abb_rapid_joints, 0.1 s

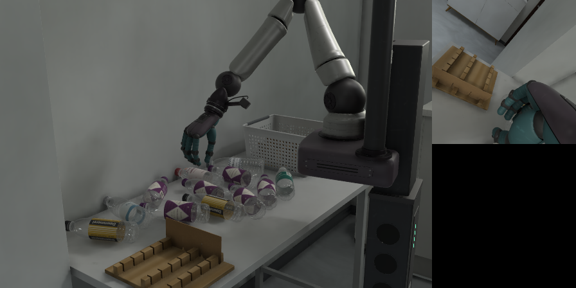R joints 33 38 59 123 -2 12 -55, 411 210 983, 1 2 -100, 35 94 3, 20, tips 15 29 124, 21 64 125, 4 64 126, -13 65 121, -28 67 110. Torso joints 736. Base. Camera -303 1418 1453, 46 -84 -29, -88 -48 -2
MoveAbsJ [33.0,37.6,59.2,122.5,-2.0,11.9,-54.8], vmax, fine, tool0;
g_MoveTo 20.2;
Set_thumb [15.3,29.0,124.4];
Set_index [21.0,64.3,125.1];
Set_middle [3.6,64.1,125.6];
Set_ring [-12.7,65.1,121.4];
Set_little [-28.0,66.5,109.6];
Set_torso [736.1];
Set_base [0.0,0.0,0.0];

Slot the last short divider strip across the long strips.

MoveAbsJ [18.9,37.6,56.0,119.8,-2.3,11.3,-51.5], vmax, fine, tool0;
g_MoveTo 20.3;
Set_thumb [15.5,28.9,124.4];
Set_ring [-12.6,65.2,121.4];
Set_little [-28.0,66.6,109.6];
